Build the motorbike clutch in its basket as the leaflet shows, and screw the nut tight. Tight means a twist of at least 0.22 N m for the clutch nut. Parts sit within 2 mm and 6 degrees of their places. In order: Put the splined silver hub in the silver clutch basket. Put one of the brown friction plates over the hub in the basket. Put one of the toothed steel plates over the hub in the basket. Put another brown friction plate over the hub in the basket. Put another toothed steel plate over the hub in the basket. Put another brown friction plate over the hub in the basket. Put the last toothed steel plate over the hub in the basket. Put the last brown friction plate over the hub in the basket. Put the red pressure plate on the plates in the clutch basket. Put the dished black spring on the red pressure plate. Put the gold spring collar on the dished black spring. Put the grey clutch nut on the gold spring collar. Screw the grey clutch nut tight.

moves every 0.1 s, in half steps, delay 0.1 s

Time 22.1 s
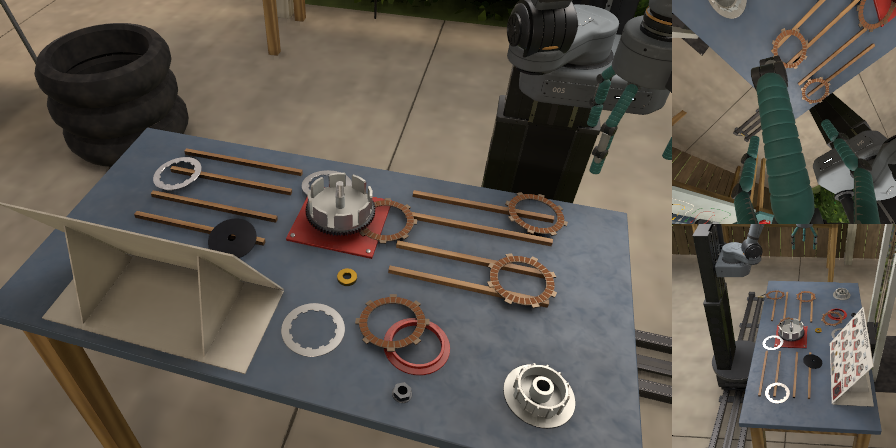C545 R605641434500600501404500527128e598562491

hold
R500504500
R500514500e500514500
R500528500e500530500
R500540500e500540500
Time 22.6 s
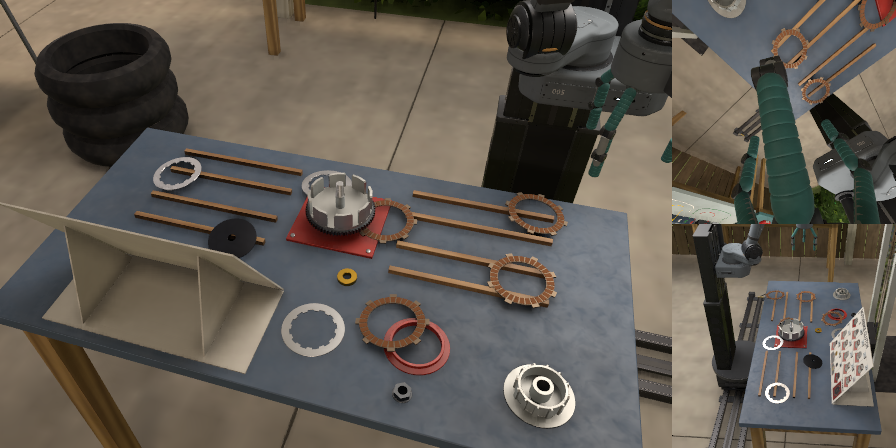C545 R606644434500600501404500527128e598563491

R500550500e500542500
R500550500e500542500
R500544500e500542500
R500542500e500542500
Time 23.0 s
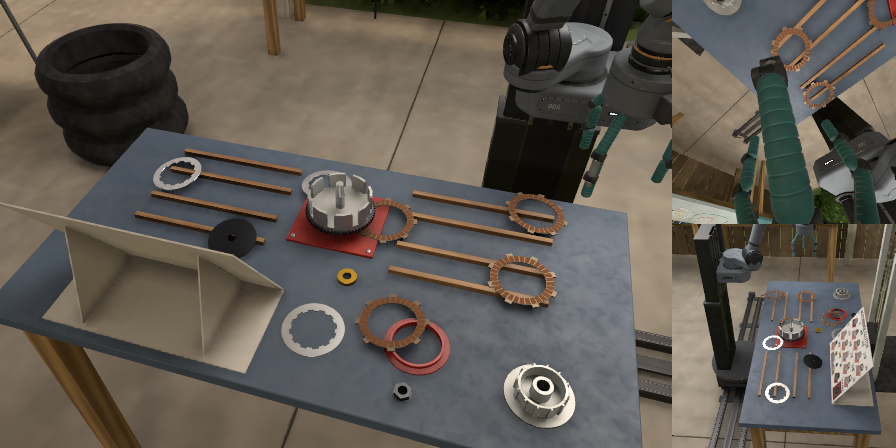C545 R606654434500600501404500527128e598572491

R500542500e500542500
R500542500e500542500
R500538500e500542500
R500540500e500542500
